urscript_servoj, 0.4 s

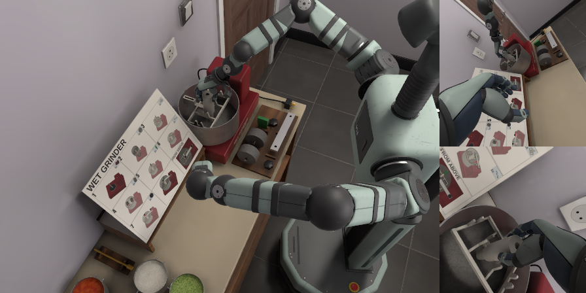R joints 119 35 43 89 42 8 -31, 615 -263 1029, -1 -2 -100, 99 -11 -1, 33, tips 13 16 104, 18 60 105, 4 63 105, -10 56 103. L joints 133 26 27 80 -1 -52 -81, 564 151 1145, 1 0 -100, -17 98 0, 45, tips 12 -11 104, 18 -68 106, 3 -68 105, -10 -69 102. Torso joints 822. Base. Camera 450 640 2085, 8 -55 -83, -100 -9 -4
servoj([2.0784, 0.6075, 0.7437, 1.5540, 0.7375, 0.1395, -0.5376]) # right
rq_move(152) # right
set_thumb([0.013, 0.016, 0.104]) # right
set_index([0.018, 0.060, 0.105]) # right
set_middle([0.004, 0.063, 0.105]) # right
set_ring([-0.010, 0.056, 0.103]) # right
servoj([2.3258, 0.4495, 0.4632, 1.3954, -0.0106, -0.9152, -1.4074]) # left
rq_move(113) # left
set_thumb([0.012, -0.011, 0.104]) # left
set_index([0.018, -0.068, 0.106]) # left
set_middle([0.003, -0.068, 0.105]) # left
set_ring([-0.010, -0.069, 0.102]) # left
set_torso([0.822])
set_base([0.000, 0.000, 0.0000])

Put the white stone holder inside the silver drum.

servoj([2.0565, 0.6039, 0.7375, 1.5462, 0.7176, 0.1516, -0.5394]) # right
rq_move(198) # right
set_thumb([0.014, 0.039, 0.099]) # right
set_index([0.018, 0.046, 0.101]) # right
set_middle([0.004, 0.056, 0.103]) # right
set_ring([-0.010, 0.055, 0.102]) # right
servoj([2.3263, 0.4498, 0.4630, 1.3962, -0.0106, -0.9149, -1.4076]) # left
set_thumb([0.013, -0.011, 0.104]) # left
set_index([0.018, -0.068, 0.105]) # left
set_middle([0.004, -0.068, 0.105]) # left
set_base([0.000, 0.000, -0.0003])
